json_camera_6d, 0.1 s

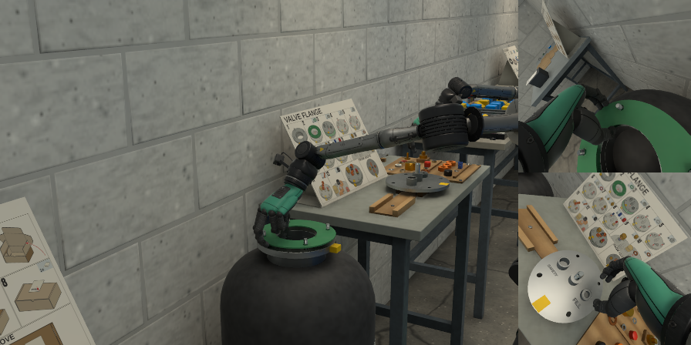R 536 -78 1987, 3 97 26, -98 -2 19, 43, tips 15 18 124, 24 76 126, 7 77 125, -10 40 66, -21 39 60. L 34 161 1488, 1 97 26, 80 -16 58, 41, tips 15 -19 124, 24 -75 125, 6 -75 125, -10 -43 56, -22 -42 51. Base. Camera 567, -3 -97 -26
{"right": {"position": [0.536, -0.078, 1.987], "rotation": [-0.186, 0.259, -0.948, -0.982, -0.018, 0.188], "gripper": 0.043, "thumb": [0.015, 0.018, 0.124], "index": [0.024, 0.076, 0.126], "middle": [0.007, 0.077, 0.125], "ring": [-0.010, 0.040, 0.066], "little": [-0.021, 0.039, 0.060]}, "left": {"position": [0.034, 0.161, 1.488], "rotation": [-0.606, -0.202, 0.769, 0.795, -0.163, 0.584], "gripper": 0.041, "thumb": [0.015, -0.019, 0.124], "index": [0.024, -0.075, 0.125], "middle": [0.006, -0.075, 0.125], "ring": [-0.010, -0.043, 0.056], "little": [-0.022, -0.042, 0.051]}, "base": [0.000, 0.000, 0.000]}

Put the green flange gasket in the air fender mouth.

{"right": {"position": [0.536, -0.078, 1.987], "rotation": [-0.186, 0.258, -0.948, -0.982, -0.018, 0.188], "gripper": 0.044, "thumb": [0.015, 0.018, 0.124], "index": [0.024, 0.076, 0.126], "middle": [0.007, 0.077, 0.125], "ring": [-0.010, 0.040, 0.067], "little": [-0.021, 0.039, 0.060]}, "left": {"position": [0.035, 0.165, 1.488], "rotation": [-0.607, -0.202, 0.769, 0.795, -0.164, 0.584], "gripper": 0.026, "thumb": [0.017, -0.040, 0.119], "index": [0.023, -0.064, 0.123], "middle": [0.006, -0.065, 0.122], "ring": [-0.010, -0.043, 0.056], "little": [-0.022, -0.042, 0.051]}, "base": [0.000, 0.000, 0.000]}
